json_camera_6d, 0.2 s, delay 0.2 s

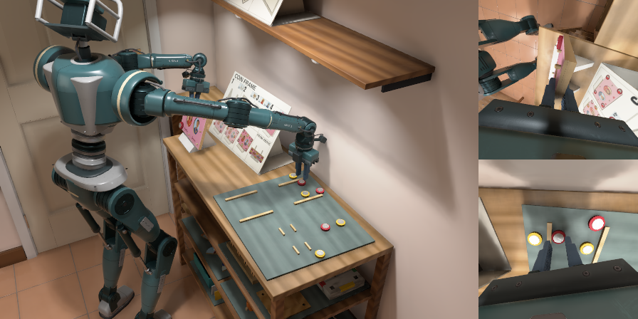R 240 57 1761, 2 83 55, 66 40 -63, 26. L -204 -226 2021, -17 95 25, 86 2 52, 12. Base. Camera 1879, -1 -83 -55
{"right": {"position": [0.240, 0.057, 1.761], "rotation": [0.750, -0.375, 0.545, 0.661, 0.404, -0.632], "gripper": 0.026}, "left": {"position": [-0.204, -0.226, 2.021], "rotation": [-0.490, -0.297, 0.819, 0.855, 0.016, 0.518], "gripper": 0.012}, "base": [0.000, 0.000, 0.000]}

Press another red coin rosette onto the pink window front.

{"right": {"position": [0.243, 0.075, 1.773], "rotation": [0.750, -0.369, 0.549, 0.662, 0.409, -0.629], "gripper": 0.026}, "left": {"position": [-0.205, -0.220, 2.026], "rotation": [-0.491, -0.299, 0.818, 0.855, 0.017, 0.519], "gripper": 0.000}, "base": [0.000, 0.000, 0.000]}
